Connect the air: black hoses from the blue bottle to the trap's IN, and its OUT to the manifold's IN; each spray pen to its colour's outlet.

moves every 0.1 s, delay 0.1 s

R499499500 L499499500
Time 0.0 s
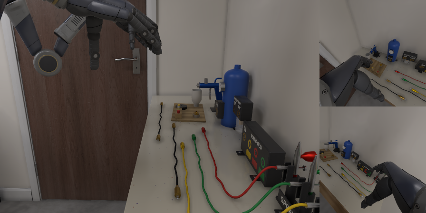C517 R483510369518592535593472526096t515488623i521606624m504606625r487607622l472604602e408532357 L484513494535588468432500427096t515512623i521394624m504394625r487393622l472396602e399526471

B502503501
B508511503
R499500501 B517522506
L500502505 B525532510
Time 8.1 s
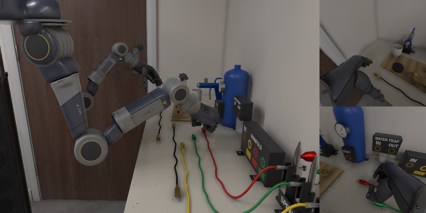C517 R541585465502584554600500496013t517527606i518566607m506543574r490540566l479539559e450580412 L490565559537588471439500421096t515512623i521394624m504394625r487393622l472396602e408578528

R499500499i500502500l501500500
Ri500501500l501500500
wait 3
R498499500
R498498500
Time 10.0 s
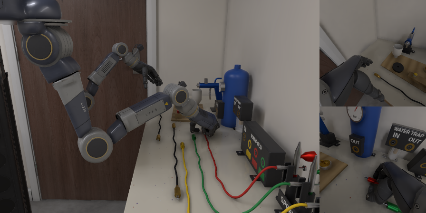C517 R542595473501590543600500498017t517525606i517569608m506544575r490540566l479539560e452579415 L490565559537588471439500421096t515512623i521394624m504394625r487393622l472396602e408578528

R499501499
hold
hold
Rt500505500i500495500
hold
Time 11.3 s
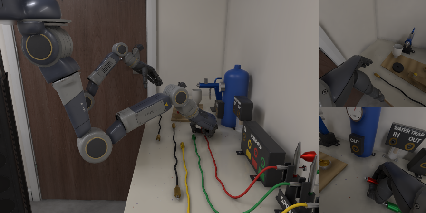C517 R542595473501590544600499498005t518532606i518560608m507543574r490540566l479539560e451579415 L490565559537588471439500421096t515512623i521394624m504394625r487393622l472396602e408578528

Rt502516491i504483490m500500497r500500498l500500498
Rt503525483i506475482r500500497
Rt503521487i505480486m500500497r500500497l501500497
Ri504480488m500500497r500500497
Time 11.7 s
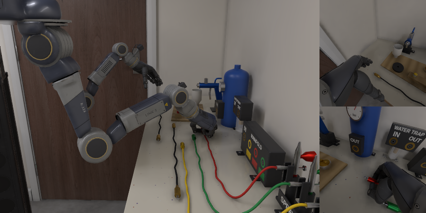C517 R542595473501590543600499498001t518535605i519558607m507544572r490540564l479539558e451579415 L490565559537588471439500421096t515512623i521394624m504394625r487393622l472396602e408578528

Rt502517491i504483491m500500497r500500497l501501497
Rt501513494i503487493m500500497r500500497
Ri503486492m500500497r500500497l500500498
Rt501513493m500500497r500501497l500500498
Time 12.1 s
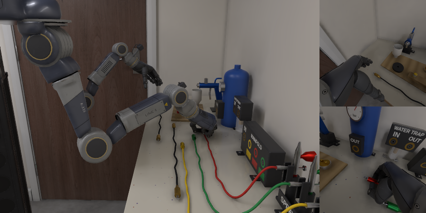C517 R542595473501590544600499498001t518535606i518558608m507544568r490540561l479540555e451579415 L490565559537588471439500421096t515512623i521394624m504394625r487393622l472396602e408578528

R500498499
R500496499m500500497r500501498l500501498
R500493500500501499500
R499489500500503499500
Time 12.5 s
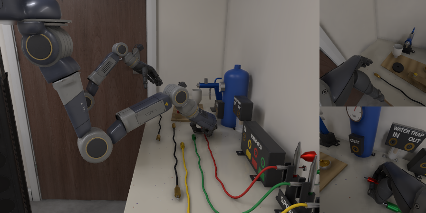C517 R542595473501590543600500498001t518535605i518558608m507544565r491541558l479540552e452579415 L490565559537588471439500421096t515512623i521394624m504394625r487393622l472396602e408578528

R498484498499506500500m500501499r499501499l500501499
R498481496499509501500
R499479491500512500500
R499478485500515500500r500502499
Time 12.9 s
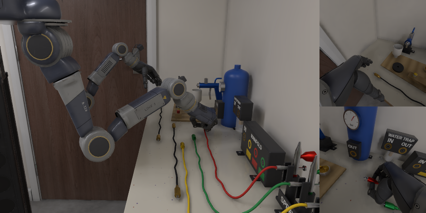C517 R542589472505590542599499490002t518535605i518558608m507545563r490541556l478542551e453579416 L490565559537588471439500421096t515512623i521394624m504394625r487393622l472396602e408578528

R499479479499517501500
R499481473499518501500
R499484469499518501500
R499488467499518501500t502515492i503485490
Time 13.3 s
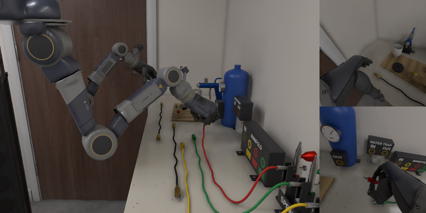C517 R542581465513591540595500469002t518535605i518558608m507545563r490543556l478542551e455578417 L490565559537588471439500421096t515512623i521394624m504394625r487393622l472396602e408578528

R499491465499518501500
R499495464499518501500t502513493i503486491
R499497465499518501500e500500495
R499499464499518501500
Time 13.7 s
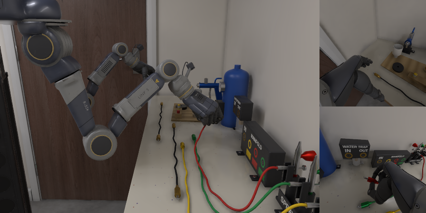C517 R542576450523591534583500444002t518535605i519558607m507545563r490543556l478542551e455578416 L490565559537588471439500421096t515512623i521394624m504394625r487393622l472396602e408578528

R499499464499518500500i503486492
R499499465499517500500
R499500464499518501500
R500501464499518501500
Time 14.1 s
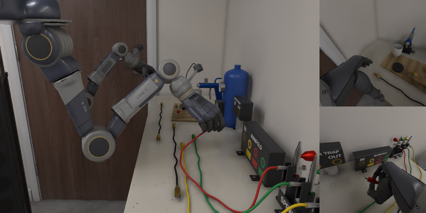C517 R543576432531592525562500422002t518535605i518558607m507545563r490543556l478542551e454578415 L490565559537588471439500421096t515512623i521394624m504394625r487393622l472396602e408578528

R500503465499518501500
R499504465499518501500
R500505467499518501500
R503507472499518501500
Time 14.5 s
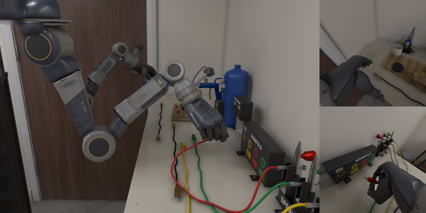C517 R543577416535592515538500408002t518535605i518558607m507545563r490543556l478542551e455578414 L490565559537588471439500421096t515512623i521394624m504394625r487393622l472396602e408578528

R506508479499518500500
R509507486499517500500
R510507492499516501500
R511506497499514501500
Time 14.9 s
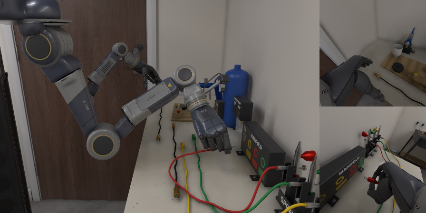C517 R545580407537593506515500401002t518535605i518558607m507545563r490543556l478542551e459576415 L490565559537588471439500421096t515512623i521394624m504394625r487393622l472396602e408578528

R509504500499511500500
R506502500500508500500
R503501500500504500500e508495499
hold
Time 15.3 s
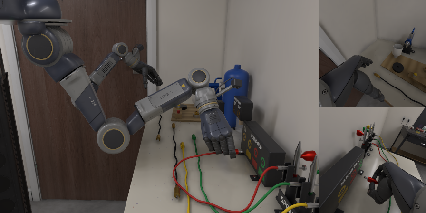C517 R550583405536593497496499400002t518535605i518558607m507545563r490543556l478542551e466572417 L490565559537588471439500421096t515512623i521394624m504394625r487393622l472396602e408578528

hold
R499499500500500500500
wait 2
R502499500
R505499500500499501500
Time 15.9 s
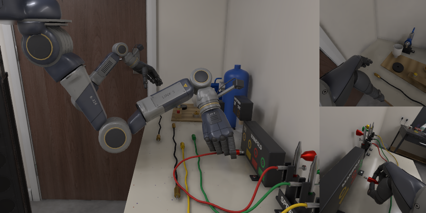C517 R551583405536593496493499400002t518535605i518558607m507545563r490543556l478542551e467572416 L490565559537588471439500421096t515512623i521394624m504394625r487393622l472396602e408578528

R509499500
R512499500501499502500
R513499500501499502500
R512499500
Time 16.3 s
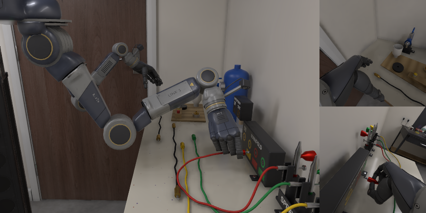C517 R555583405534594497494499400002t518535605i518558607m507545563r490543556l478542551e470569416 L490565559537588471439500421096t515512623i521394624m504394625r487393622l472396602e408578528

R509499500500500501500
R507499500
R505498500
R503499500
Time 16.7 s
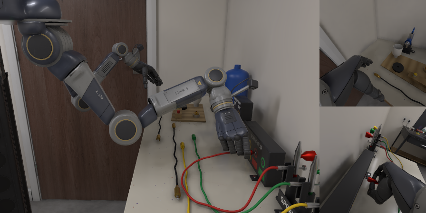C517 R560583405532595497495499400002t518535605i518558607m507545563r490543556l478542551e474566417 L490565559537588471439500421096t515512623i521394624m504394625r487393622l472396602e408578528

Rt501515493i503485490
Rt502518491i504482488
R501499500t503520488i505479485
Rt504523485i505477482
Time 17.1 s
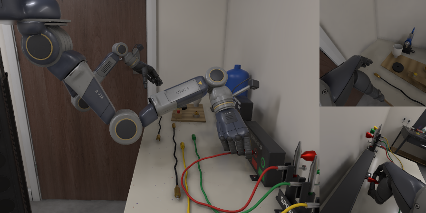C517 R560583405532595497495499400001t517535605i519558607m507545563r490543556l478542551e475566417 L490565559537588471439500421096t515512623i521394624m504394625r487393622l472396602e408578528

Rt504526483i506475480
Rt505528481i507474478
hold
R503499500
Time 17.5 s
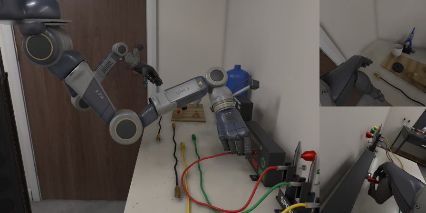C517 R560583405532595498495499400001t517536605i518558607m507545563r490543556l478542551e475566417 L490565559537588471439500421096t515512623i521394624m504394625r487393622l472396602e408578528

R505498499
R506497500
R504498501
R504498502
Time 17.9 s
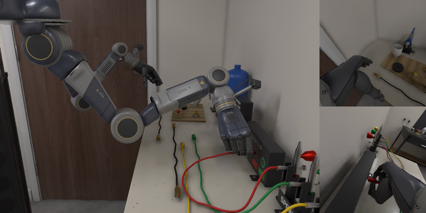C517 R561583405531595497494499400000t516536605i518559607m507545563r490543556l478542551e476565417 L490565559538588471439500421096t515512623i521394624m504394625r487393622l472396602e408578528

R504499502
R504500502500499499500
R505500501
R506499500
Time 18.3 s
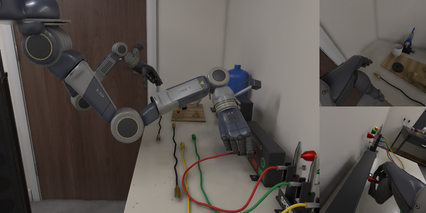C517 R562583405532595497494499400000t517537605i518559607m507545563r490543556l478542551e476565417 L490565559538588471439500421096t515512623i521394624m504394625r487393622l472396602e408578528

R506497500
R503498500
R500498500
R499498500
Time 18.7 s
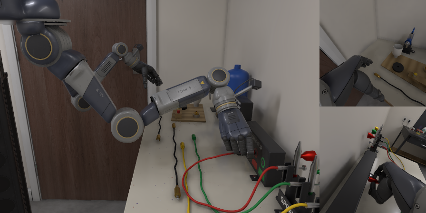C517 R562583405532595498495499400000t516537605i518559607m507545563r490543556l478542551e476565417 L490565559538588471439500421096t515512623i521394624m504394625r487393622l472396602e408578528

hold
hold
Rt504521487i505477484
R500499500t502508496i502491496
R500499500500500498500t500499500i500500501
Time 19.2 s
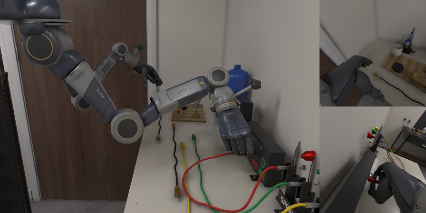C517 R562583405532595498495499400000t517536605i518559607m507545563r490543556l478542551e475565417 L490565559537588471439500421096t515512623i521394624m504394625r487393622l472396602e408578528

R499499500500500496500t500498500i500502500
R496500500499500490500t500497501i499502499
R492501500499500484500t500497500i499503499
R490501500499500481500
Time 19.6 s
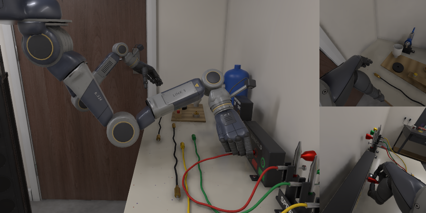C517 R561583405542591497495499400005t517533606i518562608m507545563r490543556l478542551e472568417 L490565559537588471439500421096t515512623i521394624m504394625r487393622l472396602e408578528

R490500500499501480500t500498499m500500501r500499501l500500501
R491501500499501480500t500498500m500499505r500498504l500498504
R492502501499500481500m500498507l500499503
R495501501499500481500m500499507r500499506l501498505
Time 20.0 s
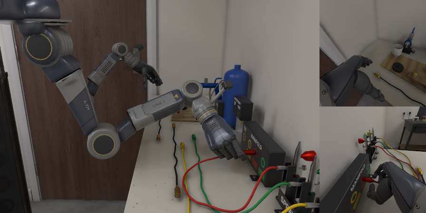C517 R558583405567574496494500400009t517530605i518564607m507544566r490541558l478540553e458576416 L490565559537588471439500421096t515512623i521394624m504394625r487393622l472396602e408578528

R497500500499500482500m500500506r500499505l500500503
R498500500500500488500r500499505l500500503
Rr500500504l500500502
Rm499500501r500500504
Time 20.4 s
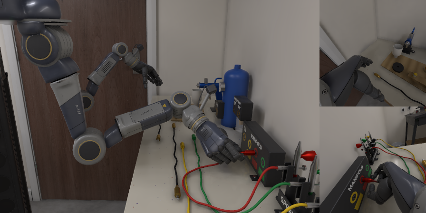C517 R558583405581559495494500400009t517530606i518564608m507543573r490540564l478540557e448580415 L490565559537588471439500421096t515512623i521394624m504394625r487393622l472396602e408578528

Rr500500503
Rl501500501
hold
R499500499t501504500i501495500r500500499
R499500498499501500500
R498500497i500495500
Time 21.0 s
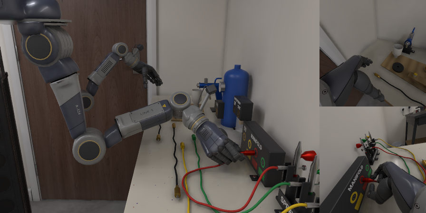C517 R558583405581559495494500400006t517532606i518562608m506543573r490540567l479540559e448580415 L490565559537588471439500421096t515512623i521394624m504394625r487393622l472396602e408578528

Rt500502500i500495500
Ri501495500
Rt500502501i501495500m500501501
Rt500503501i501495500
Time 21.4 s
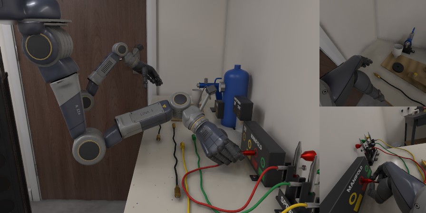C517 R558583405581559494493500400000t518535606i519556608m506543573r490540566l479540559e448581415 L490565559537588471439500421096t515512623i521394624m504394625r487393622l472396602e408578528

Rt500503500i499500500
R500500500t501505497i501494497r500501499
Rt502517489i503483488m500500497r500501498l500500498
Rt504526480i506474478r500500497
R500499500t505529476i507472474m500500497r500500497l500500497
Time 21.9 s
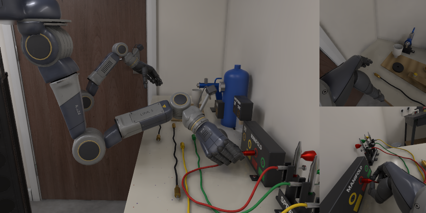C517 R558583404581559494493500400000t518537606i519554608m506544573r490540565l479540559e448581415 L490565559537588471439500421096t515512623i521394624m504394625r487393622l472396602e408578528

Rt505530475m500500497r500500497
Rm500500497r500500497l501501498
Ri508471473m500500497r500500497l501501498
Rm500500497r500500497l500501498
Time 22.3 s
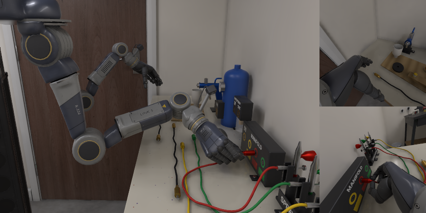C517 R558583405581559494493499400000t517538607i519555609m506544569r490540561l479540555e448581415 L490565559537588471439500421096t515512623i521394624m504394625r487393622l472396602e408578528

hold
Rt506529475m500500497r500501498l500500498
hold
Rm500501497r499501498l500501498
hold
R501499499
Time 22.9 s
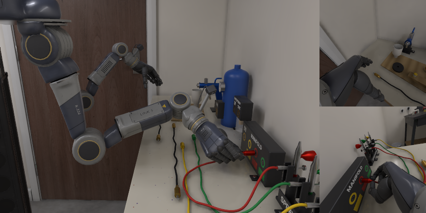C517 R558583405581559494493499400000t517538607i519555609m506544564r491541558l479541552e448581415 L490565559537588471439500421096t515512623i521394624m504394625r487393622l472396602e408578528

R501498500r500502499
R503497500
R505497500
R506497500
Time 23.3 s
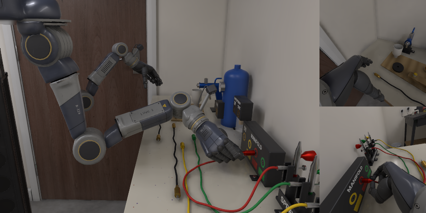C517 R558583405580559494493499400000t517538606i519555609m506545563r490543556l478542551e448580415 L490565559538588471439500421096t515512623i521394624m504394625r487393622l472396602e408578528

hold
hold
R508498502
R510498503
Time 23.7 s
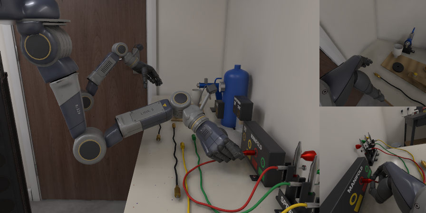C517 R558583405580559494492499400000t517539606i518556609m506545563r490543556l478542551e448580415 L490565559538588471439500421096t515512623i521394624m504394625r487393622l472396602e408578528

hold
hold
R507499501
hold
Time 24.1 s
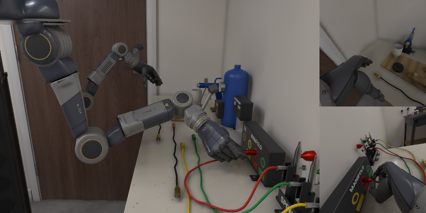C517 R559583405580559493492499400000t517539606i518557608m506545563r490543556l478542551e450580415 L490565559537588471439500421096t515512623i521394624m504394625r487393622l472396602e408577528

hold
R503498500
R500498499
hold
